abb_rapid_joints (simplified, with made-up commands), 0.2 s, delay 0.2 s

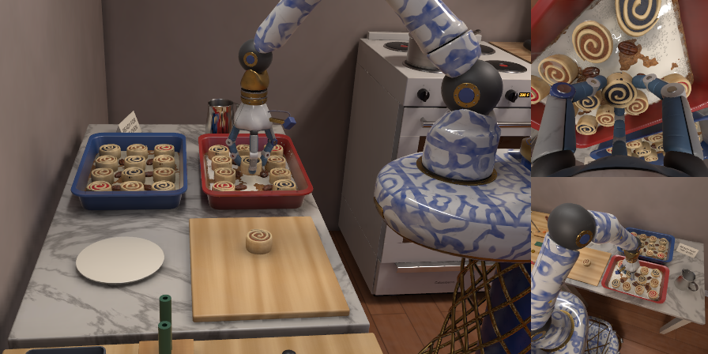R joints 35 38 6 107 -6 36 -52, 451 -224 62, -1 0 -100, 89 45 0, 42, tips 0 -29 146, 25 14 146, -25 15 146. Torso joints 551. Base. Camera 626 1088 631, -14 -90 -41, -99 14 5
MoveAbsJ [34.6,37.8,6.0,106.8,-6.3,36.1,-51.5], v10, fine, tool0;
g_MoveTo 42.4;
Set_thumb [0.0,-29.3,146.3];
Set_index [25.3,14.5,146.5];
Set_middle [-25.2,14.5,146.0];
Set_torso [551.4];
Set_base [0.0,0.0,0.0];

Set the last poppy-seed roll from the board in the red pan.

MoveAbsJ [34.2,41.1,5.5,107.0,-6.7,32.3,-51.0], v80, fine, tool0;
g_MoveTo 39.3;
Set_thumb [0.0,-27.9,145.5];
Set_index [23.3,14.1,145.5];
Set_middle [-23.6,13.6,145.6];
Set_base [0.2,0.0,0.0];
